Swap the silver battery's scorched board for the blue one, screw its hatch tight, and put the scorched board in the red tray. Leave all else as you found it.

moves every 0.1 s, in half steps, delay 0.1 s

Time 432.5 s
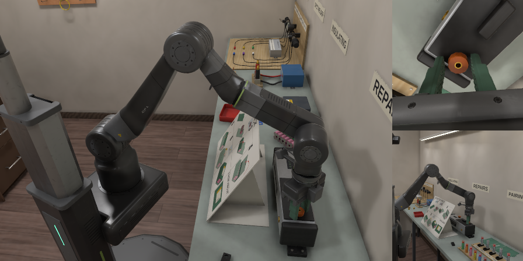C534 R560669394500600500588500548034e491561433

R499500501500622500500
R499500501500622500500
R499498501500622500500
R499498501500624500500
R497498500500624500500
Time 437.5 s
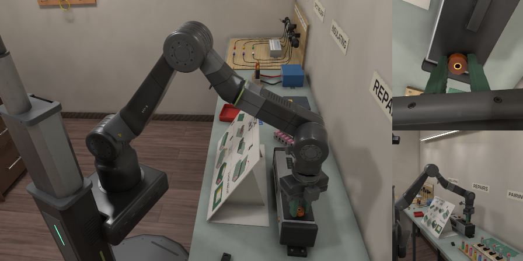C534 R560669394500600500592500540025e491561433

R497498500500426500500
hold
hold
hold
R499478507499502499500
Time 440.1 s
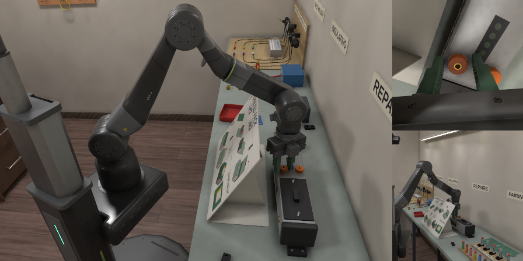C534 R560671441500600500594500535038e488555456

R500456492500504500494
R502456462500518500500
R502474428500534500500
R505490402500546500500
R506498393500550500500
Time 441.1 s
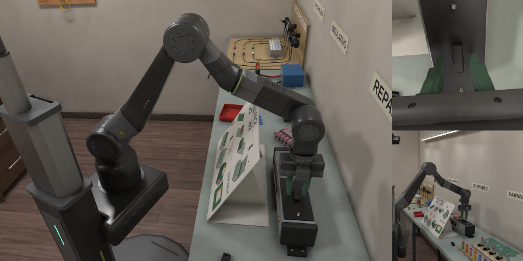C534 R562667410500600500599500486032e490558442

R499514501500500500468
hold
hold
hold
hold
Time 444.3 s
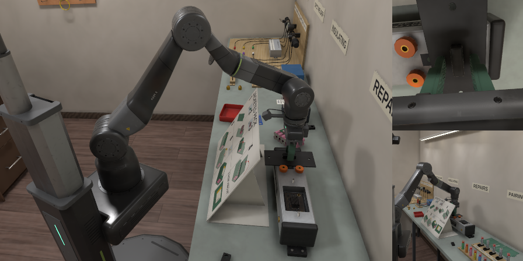C534 R569667455500600500515500599032e492559464

R490470448500552500500
R486484418500580500500
R484494398500600500500
R482498388500610500500
R482498388500612500500
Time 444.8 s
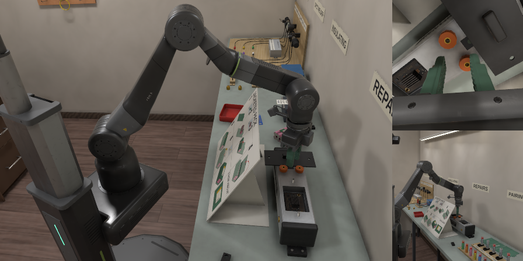C534 R566662436500600500572500570032e489555456

R482498394499608499500
R484500404499598499500
R486500426499574501500
R490498450499550501500
R494498477500526500500
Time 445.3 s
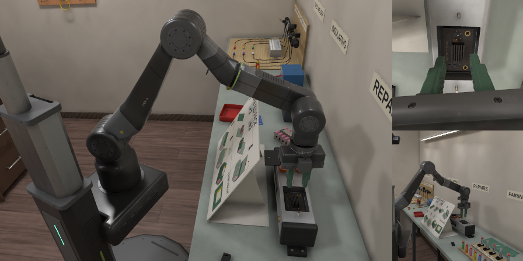C534 R562662413500600500600500497032e488556443

hold
hold
R499500501
hold
hold
R499516501
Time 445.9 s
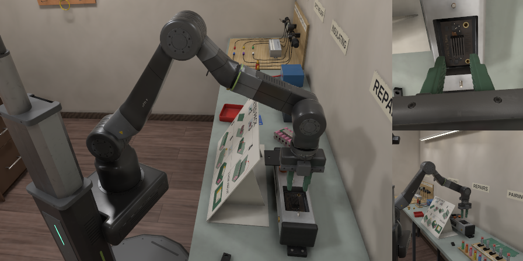C534 R562662410500600500599500485032e488556442

R499536501
R499546501
R499546501
R499542501
R499534501
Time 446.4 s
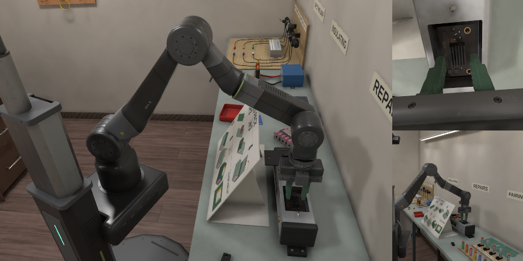C534 R562672410500600500599500486032e492560441

R499522501
R499512501
hold
hold
R500498500499500499468
hold
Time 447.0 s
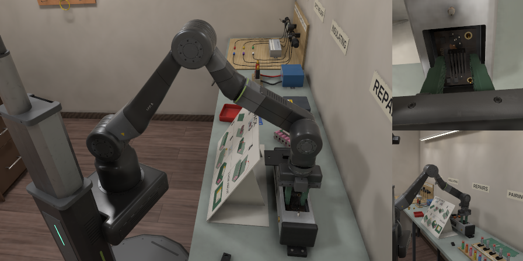C534 R562677410500600500599500486032e494562441

R499498501
hold
hold
hold
hold
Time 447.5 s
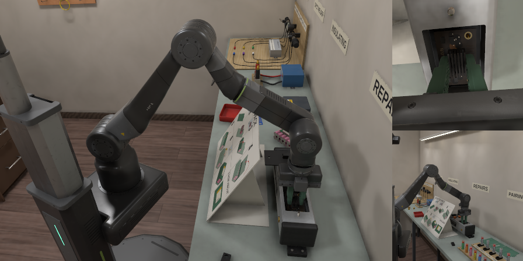C534 R562677410500600500599500486021e494562441

hold
R497472500
R500444500500502500500
R508424503500516500500
R520426506501534501500
R540450509500560500500
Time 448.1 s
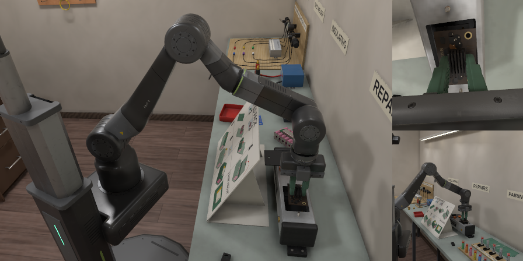C534 R564665411500600500597500478021e491558442

R554482512500582500500
R561498513500592500500
R559498512500594500500
R558498513500594500500
R558502513500594500500
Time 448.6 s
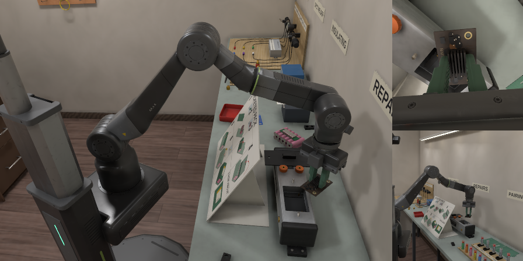C534 R578661413499600500555500416021e497564443

R555520510500588500500
R548540509499578499500
R532556507500556497500
R520564506500532497500
R508568503500516500500
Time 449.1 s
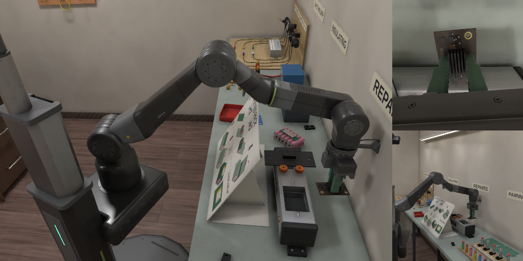C534 R591670416500600500491500400021e508577444

R504570501500510500500
R500570500
R497570500
R497560500
R499546501
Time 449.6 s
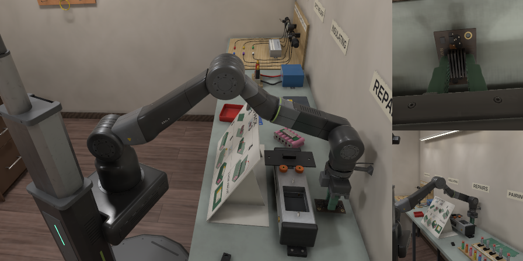C534 R592689416500600500485500401021e514586443

R497526500
R497512500500500500517
hold
hold
hold
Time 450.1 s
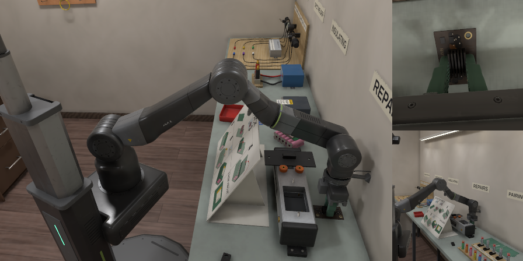C534 R592695416500600500485500401021e516590443

hold
hold
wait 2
R499474501
R499444501
R499412501
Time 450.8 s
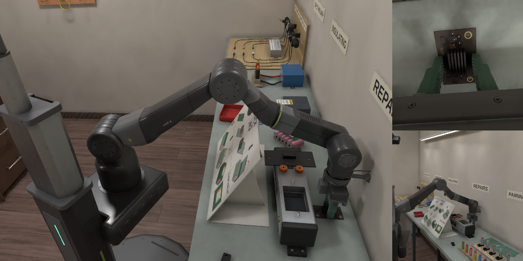C534 R592693416499600500485500401038e515589443

R497396506500498500522
R496392521500492500500
R491400542500486500500
R487422575500474500500
R484446600500466500500
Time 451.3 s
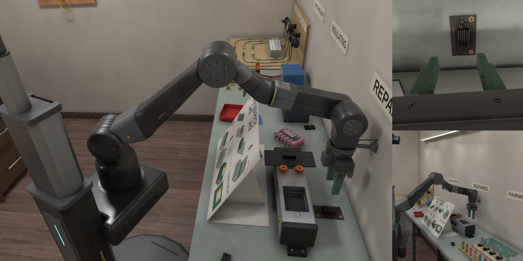C534 R591668420500600500491500400060e508576446

R482474619500460500500
R481490623500458500500
R479498624500456500500
R479498624500456500500
R477500624501458501500
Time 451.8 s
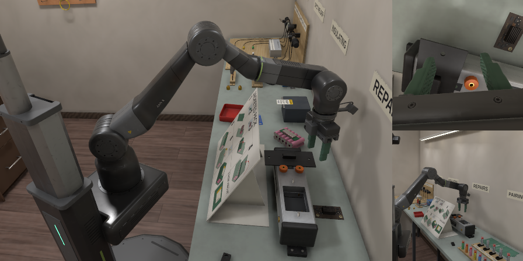C534 R587661451500600499527499404060e501568461

R474498624501458501500
R472498623500458500500
R471498624501456499500
R467500623501456499500
R464498620500458500500
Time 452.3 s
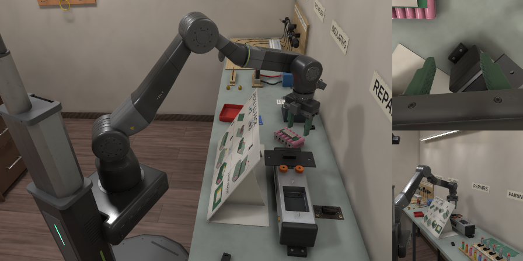C534 R581661484500600499562500422060e496565477

R462496619501458501500
R461498620501456501500
R457498619500456500500
R455498620501458499500
R455498617503458500500
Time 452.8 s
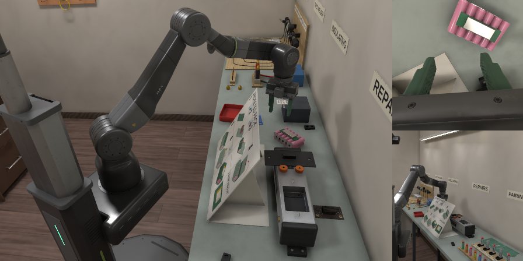C534 R571661516500600499588500452060e490565492

R454500616501458501500
R455510611500458500500
R460524604500462500500
R468548579500472500500
R478566549501482499500
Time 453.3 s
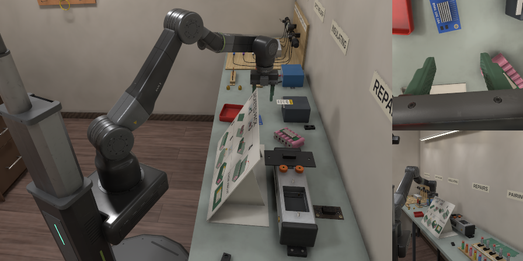C534 R560664547500600499599500488060e485569507

R490566521
R494554506
R497532500501500501500
hold
hold
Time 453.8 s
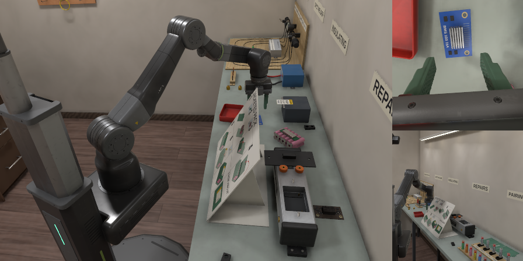C534 R558678553500600500600500497060e487576513

hold
hold
R499520510500500500482
R498544518
R498556518
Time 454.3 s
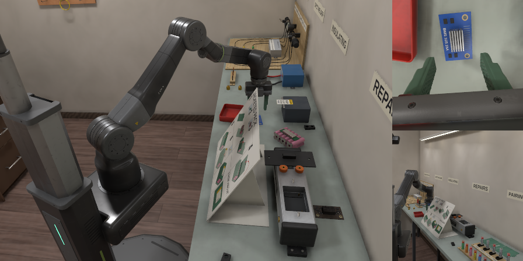C534 R558682555499600500600501497060e487577514

R497550511
R497542506
R499534501
R499522499
R497510497
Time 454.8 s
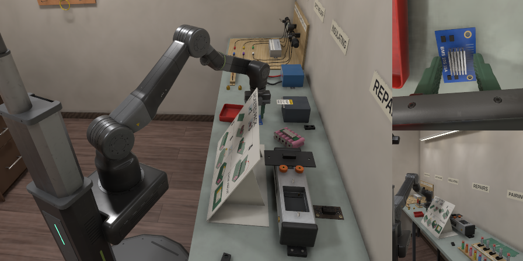C534 R558693557499600500600501497042e490585518

R499502499
hold
R497498500499498499460
R497498500499498499460
R497498500501500499460
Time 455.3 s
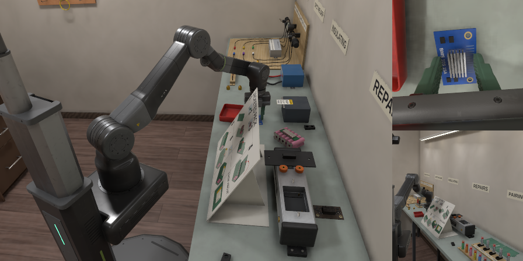C534 R558695557500600499600500497042e490586518

hold
R499496499500500500479
hold
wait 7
R497498497
hold
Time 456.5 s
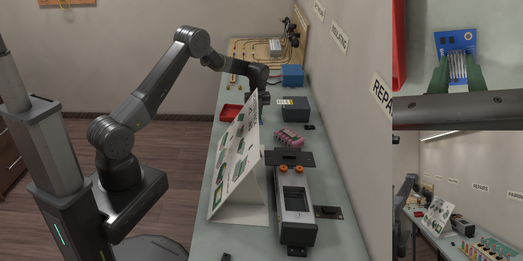C534 R558695557500600500600500497021e490585518

hold
hold
R497472500
R499442499
R499410499
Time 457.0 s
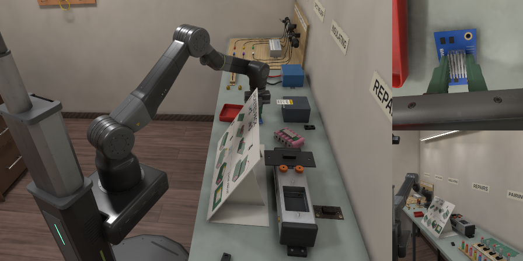C534 R558691557500600500600500497021e490584518

R501394493
R509388477
R519398456
R534424430500502500500
R546452404500504500500
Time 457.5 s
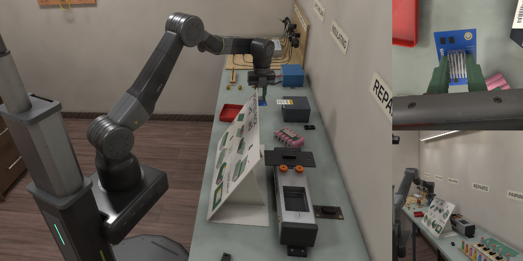C534 R561665551500600500600500497021e485572510

R549476387
R545490380500502500500
R532496376500502500500
R519498374499504499500
R508498371
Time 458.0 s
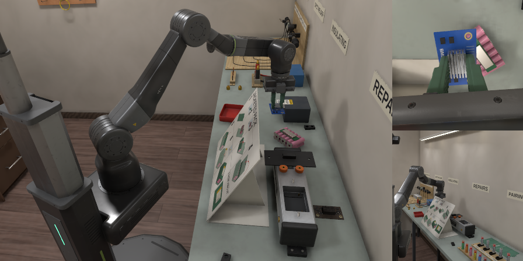C534 R572661520500600501600500495021e490567495

R499498371500502500500
R494498371500504500500
R490498373
R485496371497502500500
R482498371499502501500
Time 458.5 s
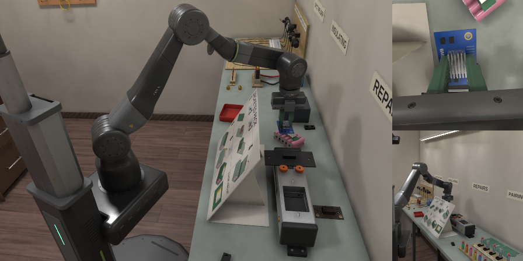C534 R572661486500600500600500492021e490560479

R481498373500504500500
R481498373
R481496373499502499500
R482498371497504500500
R482498371
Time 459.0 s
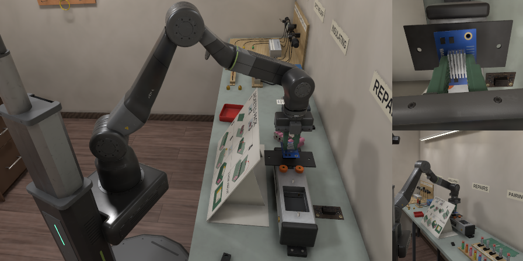C534 R567661452500600500599500489021e488555463

R481498373500502500500
R481498373500502500500
R482500377500504500500
R485510397
R488524422
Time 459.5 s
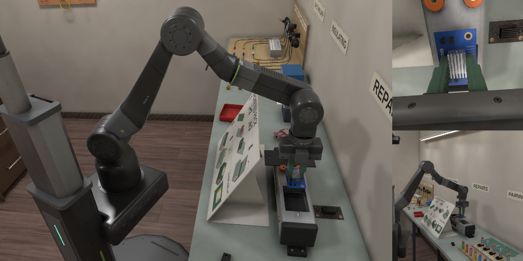C534 R563661418500600501599500486021e488555447

R492538458
R496542484
R499528499
hold
hold
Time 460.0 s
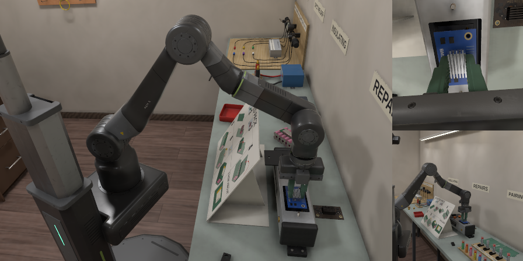C534 R562669410500600500599500486021e491559441

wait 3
R500500503
hold
R500498503
hold
hold
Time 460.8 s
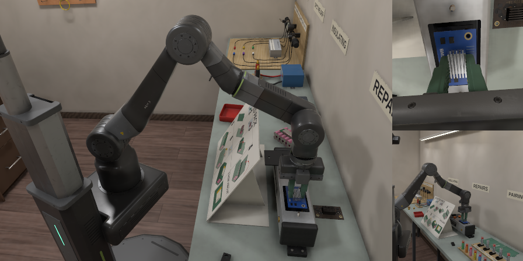C534 R562669410500600500599500486021e491559441

R497508500500502500500
R496518501
R496524501
R499522501
R499522501
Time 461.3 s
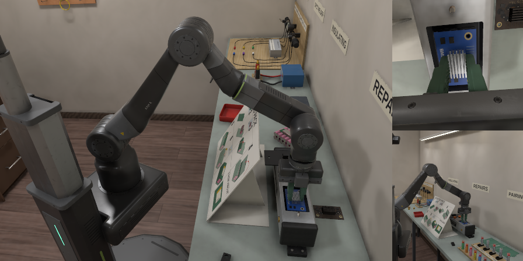C534 R562673410500600500599500485021e493560441

R497520500
R497512500
hold
hold
R499500501500500500511
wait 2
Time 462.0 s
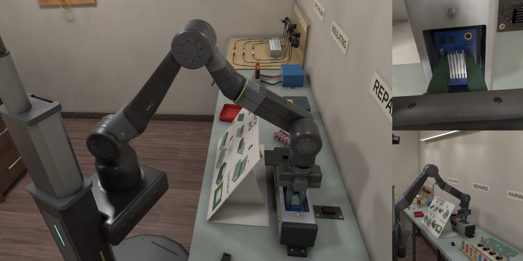C534 R562677410500600500599500485021e494562441

hold
hold
hold
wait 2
R497474500
R499450501
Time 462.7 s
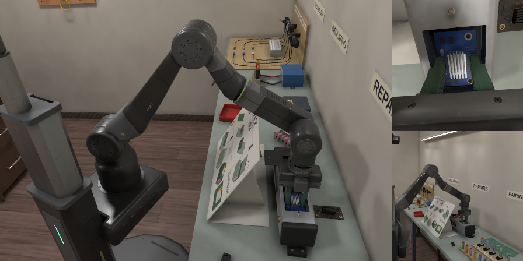C534 R562677410500600500599500485032e494562441

R499432501
R499434507500494500503
R503446528500472500500
R505464554500448500500
R509482581500422500500
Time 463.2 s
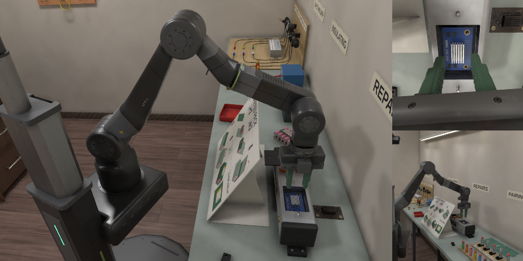C534 R563661414500600500600500499035e488556443

R512494600500402500500
R515498612500390500500
R515498612500388500500
R512498606500392500500
R511500596501402499500
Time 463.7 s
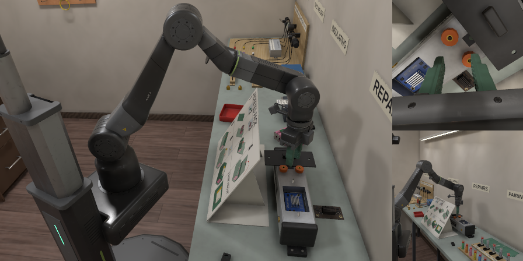C534 R566660441499600500561501579035e488555455

R509498575501426499500
R507498550500450500500
R501498524500474500500
hold
hold
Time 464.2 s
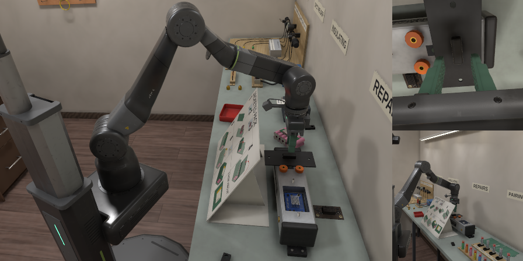C534 R569660456500600499514501599035e488556463

hold
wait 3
R496498499
hold
hold
hold
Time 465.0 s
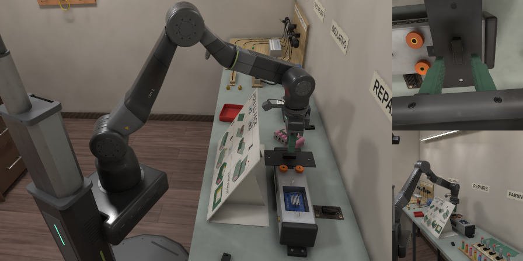C534 R568660455500600500515500599035e488555463

R499520499
R499538499
R500546500500498500500
R499538501
R497524500
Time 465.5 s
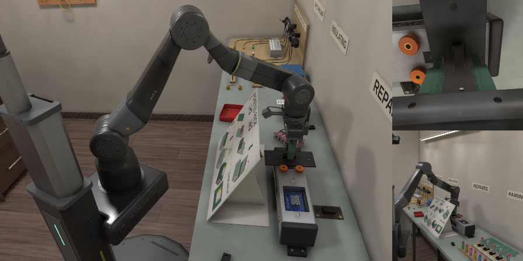C534 R569668455500600500514500599035e491558463

R497512500
hold
hold
R497498500500500500465
hold
hold
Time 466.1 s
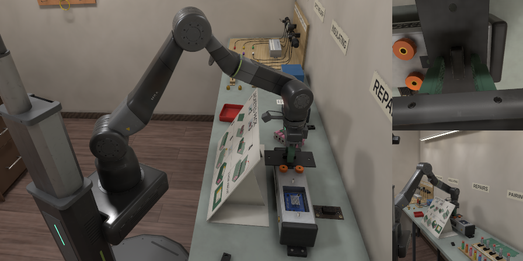C534 R568670455500600500514500599035e492559464

hold
hold
hold
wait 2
R497476500
R497456497500504500500
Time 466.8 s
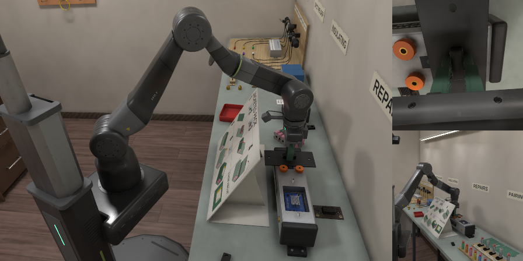C534 R568670455500600500514500599015e492559464

R496452482501520499500
R493464459500540500500
R489478432500566500500
R486492412500586500500
R484498398500598500500
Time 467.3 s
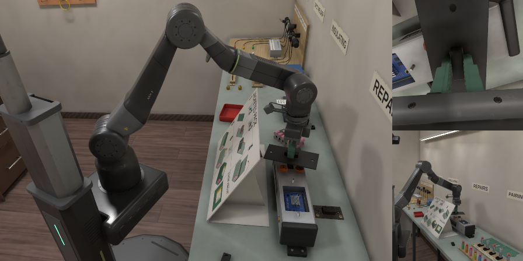C534 R567661445500600500549500587015e488555459

R482498397500602500500
R482498397499604499500
R484498401497602500500
R485500414499588501500
R489502432500568500500
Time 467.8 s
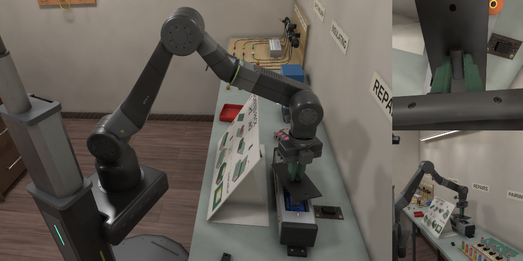C534 R563661418500600500599500513015e488555447

R493514459500542500500
R496524482500520500500
R497520494500508500500
R497506500
hold
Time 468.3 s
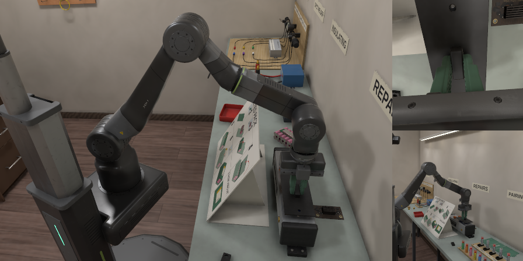C534 R562666410500600500599500485015e490558441

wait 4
R500498503
hold
hold
hold
R497508500
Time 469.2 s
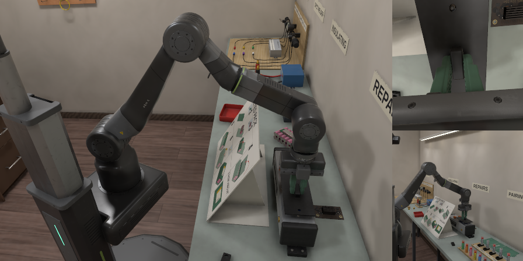C534 R562665410500600500599500485015e490558442

R497516500
R497512500
hold
hold
hold
R499508501
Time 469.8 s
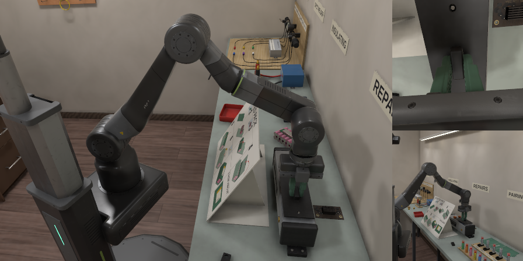C534 R562668410500600500599500485015e491558441

R499516501
R499514501
R499506501499500499517
hold
hold
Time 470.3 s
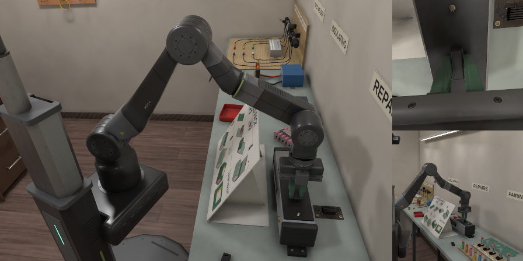C534 R562670410500600500599500485015e492559441

hold
hold
hold
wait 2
R499474501
R499452510500496500508
